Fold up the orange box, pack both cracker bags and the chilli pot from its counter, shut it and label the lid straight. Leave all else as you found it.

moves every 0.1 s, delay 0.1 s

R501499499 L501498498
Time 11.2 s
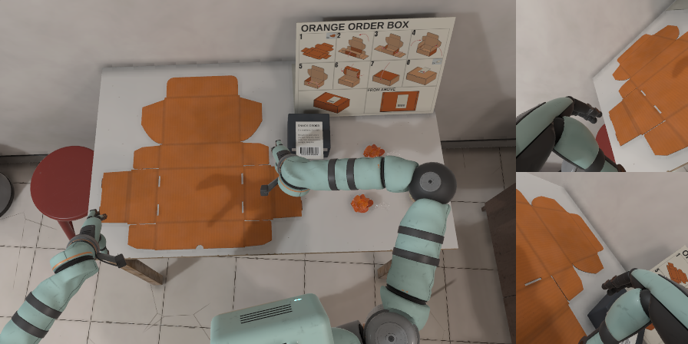C570 R505799362500600500478500598081t513490603i518589604m503590605e579729324 L400777312500600500522500402081t513510603i518411604m503410605e369734223

B500504498
B500514493
L498499498 B500527486
B500540480
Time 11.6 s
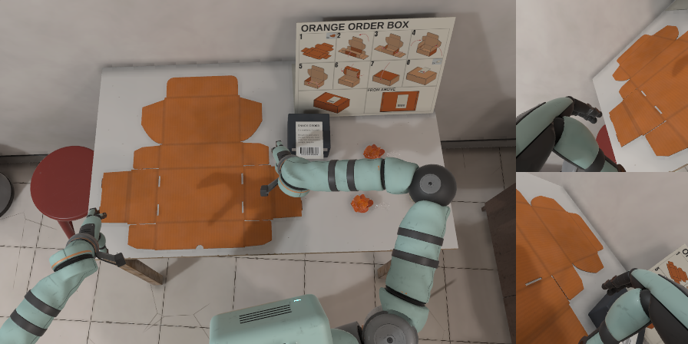C570 R503800361499600500480500598081t513490603i518589604m503590605e575729321 L398777313500600500520500402081t513510603i518411604m503410605e364734224

B500550475
B500557472
B500560470
B501560470
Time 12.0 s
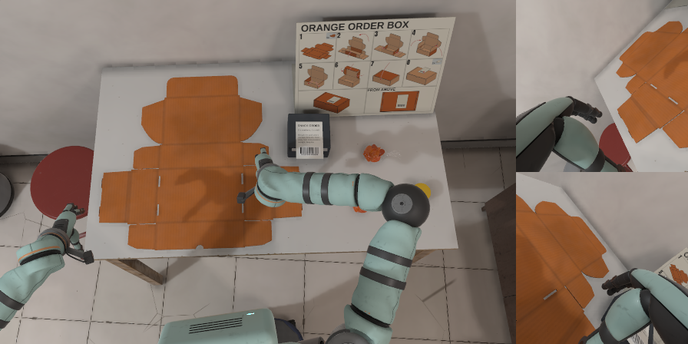C570 R490799356500600500488500599081t513490603i518589604m503590605e560729310 L380777316500600500512500401081t513510603i518411604m503410605e341735231

B501556472
R502499500 B500549476
B500540480
B500528486
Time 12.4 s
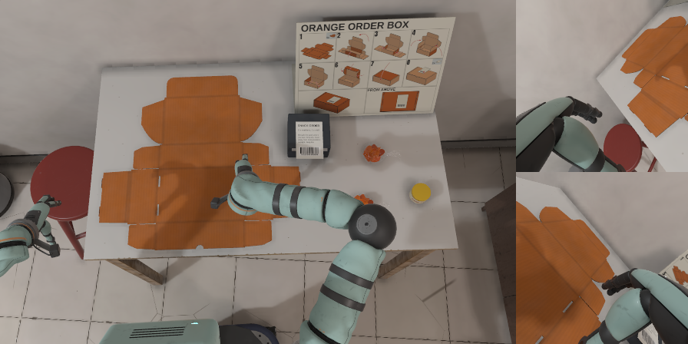C570 R478799352500600500496500600081t513490603i518589604m503590605e545729301 L366778321501600500504500400081t513510603i518411604m503410605e321735239

B500514493
hold
hold
hold
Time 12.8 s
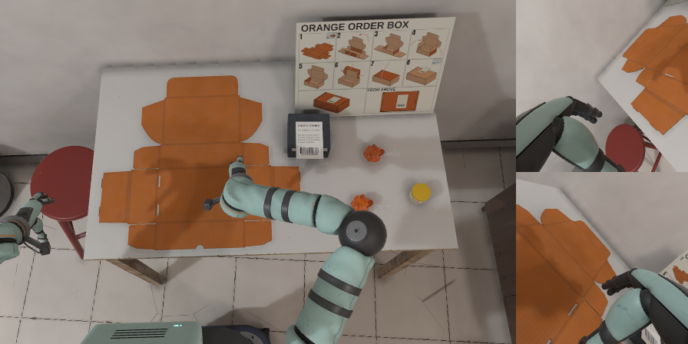C570 R478799352500600500497500600081t513490603i518589604m503590605e543729300 L365777322500600500503500400081t513510603i518411604m503410605e318735241

hold
hold
hold
hold
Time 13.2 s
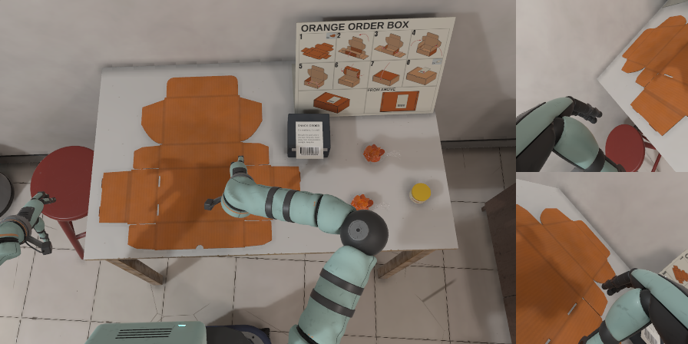C570 R477799352500600500497500600081t513490603i518589604m503590605e543729300 L364777322500600500503500400081t513510603i518411604m503410605e318734241

hold
R502497499 L501497498
R501490498e499495498 L500491497e499496500
R500481498501500500500e499487496 L500481497501500500500e499491500
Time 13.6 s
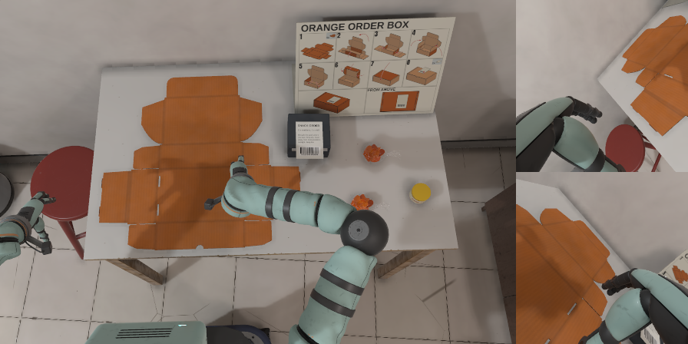C570 R477798352500600500497500600081t513490603i518589604m503590605e543728299 L365776322500600500503500400081t513510603i518411604m503410605e318733240

R500475498e498481494 L500475496e498490501
R501477498e497481495 L500476497e498492504
R501480499e496482496 L500480499e499492505
R501489500e496488498 L501488501e499494506
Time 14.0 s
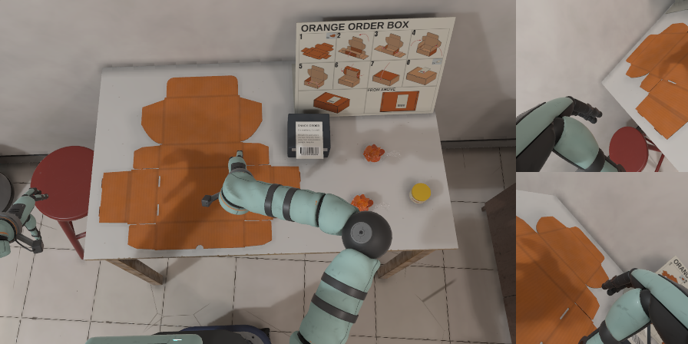C570 R477787351500600501497499600081t513490603i518589604m503590605e542719297 L364766321500600501503501400081t513510603i518411604m503410605e317727240

R501498501499500500500 L501496502499500500500e500497506
Le500501504
hold
hold
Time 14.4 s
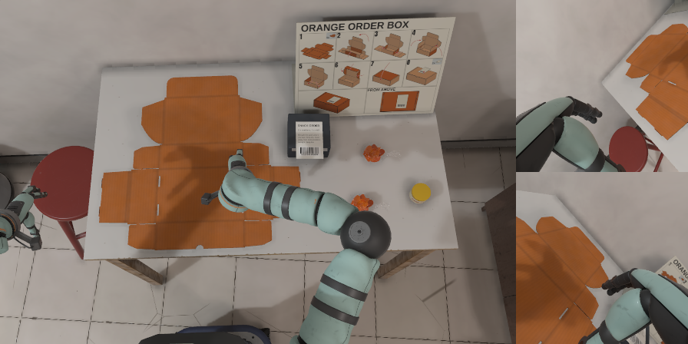C570 R477788352500600499497501600081t513490603i518589604m503590605e541718297 L365766322500600499503499400081t513510603i518411604m503410605e317726241

hold
hold
R499499497499501502500
R494502495497503506500
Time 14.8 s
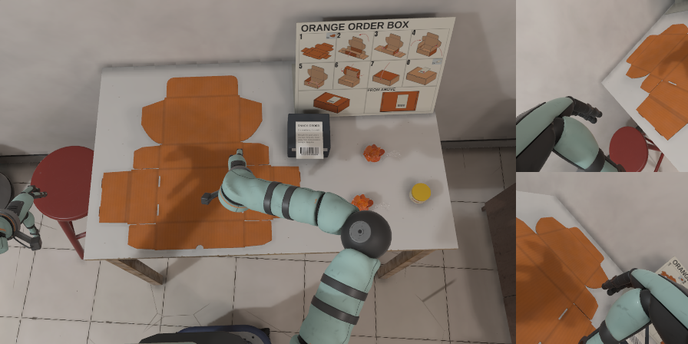C570 R477787351499600499498501600081t513490603i518589604m503590605e542718297 L365765322500600500503500400081t513510603i518411604m503410605e317726241

R488505491493505512500e499506502
R482506486489508517500e500508502
R476506482486511522500e502512502
R470504479482515528500e503515502
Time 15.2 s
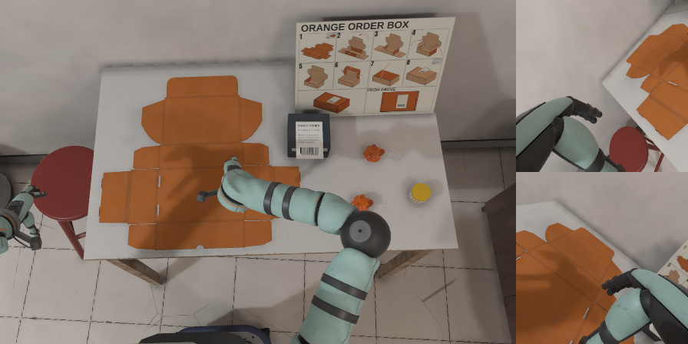C570 R468790346474596486508517598081t513490603i518589604m503590605e542722297 L364766322500600500503500400081t513510603i518411604m503410605e317726241

R465500477477519533500e503518502
R461494477472524537500e503521502
R459486479466528540500e504524501
R461478484461531542500e505526500
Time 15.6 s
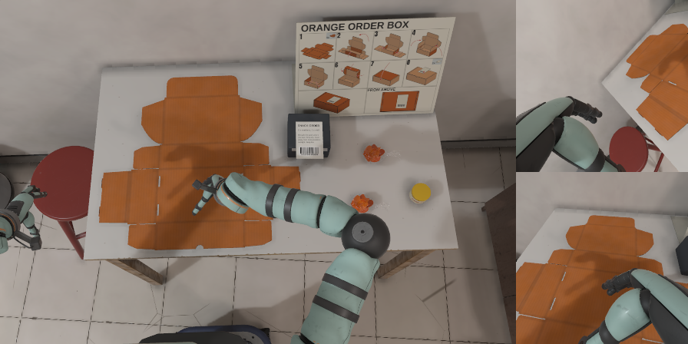C570 R449787336423557472518562576081t513490603i518589604m503590605e544730298 L365765322500600500503500400081t513510603i518411604m503410605e317726241

R466470492455535544500e506528499
R474463502449538546500e507530497
R484459514443539547500e507532495
R494458525439538548500e506532495
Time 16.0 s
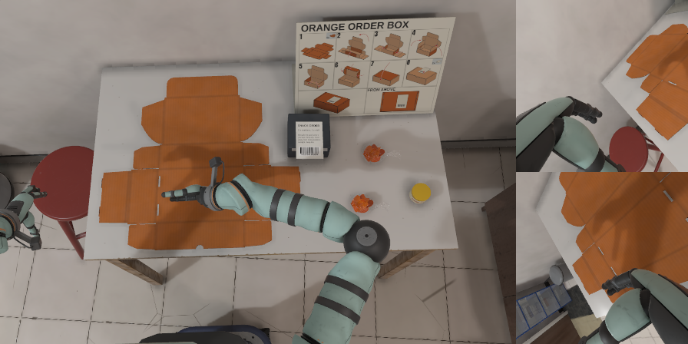C570 R436768340405477520476597497081t513490603i518589604m503590605e546741297 L365765322500600500503500400081t513510603i518411604m503410605e317726241

R503459533438537549500
R510461538437536551500
R518466540437534553500
R526478539439533553500
